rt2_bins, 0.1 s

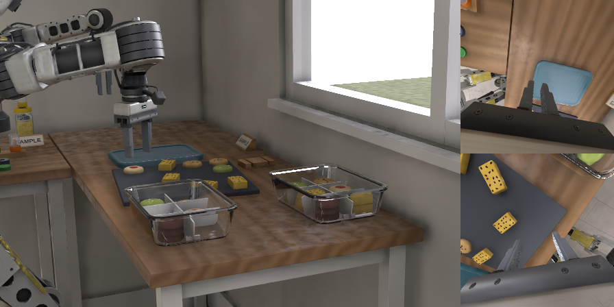R 341 -169 894, 0 -1 -100, -86 -51 0, 60. L 420 272 982, 0 0 -100, 99 -15 0, 15. Base. Camera -290 -1747 1268, 48 85 -22, 87 -49 -3

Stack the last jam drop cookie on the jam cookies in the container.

0 134 147 128 128 128 127 115 128 128 128 128 128 128 220 128 128 128
